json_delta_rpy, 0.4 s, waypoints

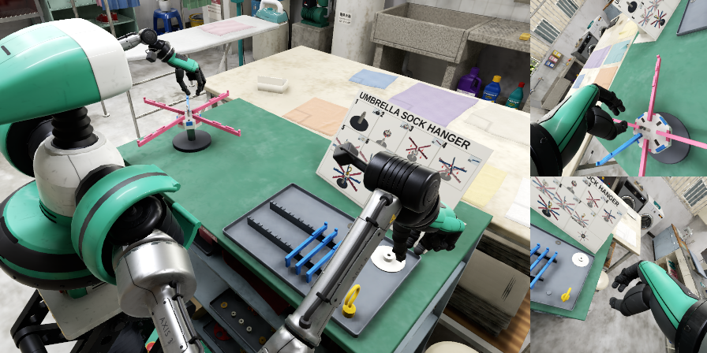R 333 -527 1132, 0 0 -100, 99 -17 0, 17, tips 15 31 125, 24 63 126, 6 63 126, -10 40 66, -21 39 60. L 551 375 1046, 9 0 -100, -77 63 -7, 17, tips 15 -31 124, 23 -63 126, 7 -63 126, -10 -40 65, -21 -39 59. Base. Camera -106 -646 1578, 56 57 -61, 71 -70 0

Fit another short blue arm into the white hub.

{"right": {"position": {"x": 0.2, "y": 0.0, "z": -0.1}, "thumb": {"thumb_x": 0.1, "thumb_y": -0.2, "thumb_z": 0.0}, "ring": {"ring_x": -0.1, "ring_y": 0.0, "ring_z": 0.0}, "little": {"little_x": 0.2, "little_y": -0.1, "little_z": 0.1}}, "left": {"position": {"x": -35.0, "y": -146.6, "z": -17.3}, "rotation": {"roll": -1.1, "pitch": -0.3, "yaw": -11.6}, "thumb": {"thumb_x": 0.1, "thumb_y": -0.3, "thumb_z": 0.0}, "index": {"index_x": 0.0, "index_y": -0.2, "index_z": 0.0}, "middle": {"middle_x": 0.0, "middle_y": 0.2, "middle_z": -0.5}, "ring": {"ring_x": -0.1, "ring_y": 0.2, "ring_z": -0.2}, "little": {"little_x": 0.4, "little_y": 0.2, "little_z": 0.0}}, "base": {"forward": 0.0, "left": -0.1, "turn_left": 0.0}}
